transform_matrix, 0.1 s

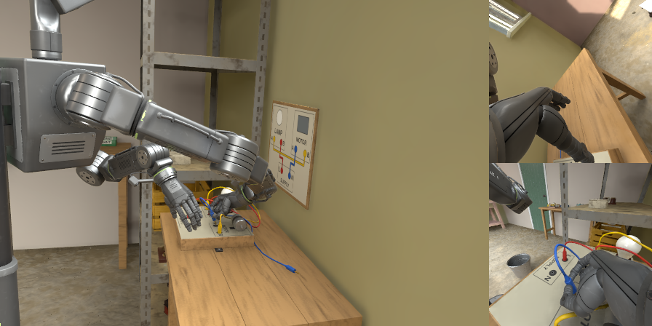R 479 -115 67, -60 22 -77, 34 94 0, 2, tips 14 29 90, 16 48 92, 6 38 52, -8 37 46, -18 35 43. L 323 -171 109, 33 -6 -94, 18 98 0, 81, tips 13 10 103, 18 -89 104, 3 -90 105, -11 -90 102, -24 -88 86. Base. Camera -267 -942 492, 71 67 -21, 69 -72 7
right matrix: -0.724 0.343 -0.598 0.479 0.262 0.939 0.221 -0.115 0.637 0.003 -0.770 0.067; gripper: 0.002; thumb: 0.014 0.029 0.090; index: 0.016 0.048 0.092; middle: 0.006 0.038 0.052; ring: -0.008 0.037 0.046; little: -0.018 0.035 0.043
left matrix: -0.927 0.176 0.332 0.323 0.166 0.984 -0.059 -0.171 -0.337 0.001 -0.941 0.109; gripper: 0.081; thumb: 0.013 0.010 0.103; index: 0.018 -0.089 0.104; middle: 0.003 -0.090 0.105; ring: -0.011 -0.090 0.102; little: -0.024 -0.088 0.086
base: 0.000 0.000 0.000

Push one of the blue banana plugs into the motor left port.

right matrix: -0.724 0.344 -0.598 0.479 0.263 0.939 0.222 -0.115 0.638 0.004 -0.770 0.067; gripper: 0.000; thumb: 0.016 0.036 0.087; index: 0.017 0.040 0.088; middle: 0.006 0.037 0.053; ring: -0.009 0.036 0.047
left matrix: -0.927 0.176 0.332 0.323 0.166 0.984 -0.058 -0.171 -0.337 0.001 -0.942 0.109
